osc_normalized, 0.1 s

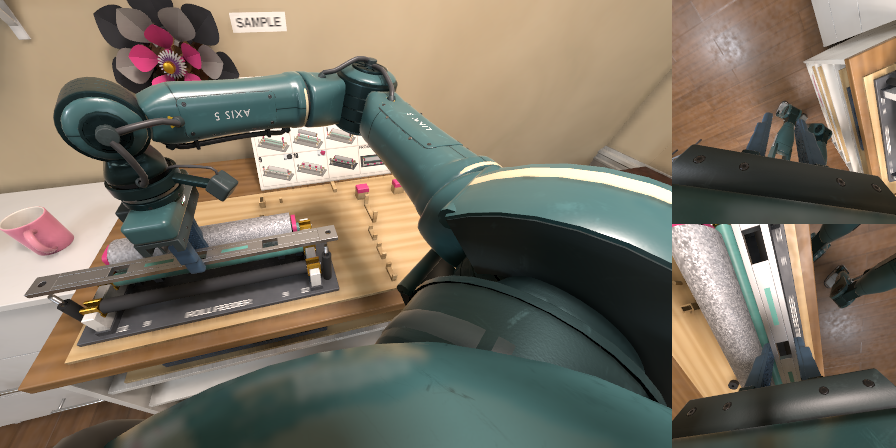R 401 -68 995, 0 -1 -100, -85 52 -1, 30. L 331 331 1051, 0 0 -100, 34 -94 0, 32. Base. Head -45 45. Camera 87 -57 1295, 50 -50 -71, -71 -71 0

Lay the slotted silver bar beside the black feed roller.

[-0.005, 0.008, -0.008, 0.000, 0.000, 0.000, 0.99, 0.000, 0.000, 0.000, 0.000, 0.000, 0.000, 0.41, 0.000, 0.000, 0.000, 0.000, 0.000]
